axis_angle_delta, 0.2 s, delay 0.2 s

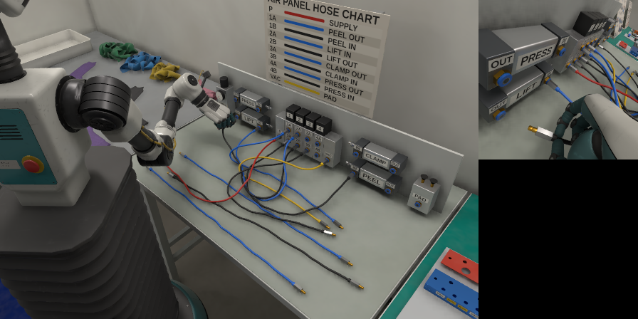R 511 -356 48, 20 -9 -97, -41 -91 0, 0, tips 17 38 106, 20 54 108, 6 45 62, -10 44 55, -22 42 50. Base. Camera -676 -570 854, 77 11 -63, 8 -99 -7

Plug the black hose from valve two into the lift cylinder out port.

position: 2.8 -0.2 -1.6; rotation: 0.01 0.01 -1.00 14.4; thumb: 0.2 1.4 -0.9; index: 0.1 -1.4 -0.9; middle: 0.0 0.0 0.1; ring: 0.0 0.0 0.0; little: 0.0 -0.1 0.1
base: 0.0 0.0 0.0
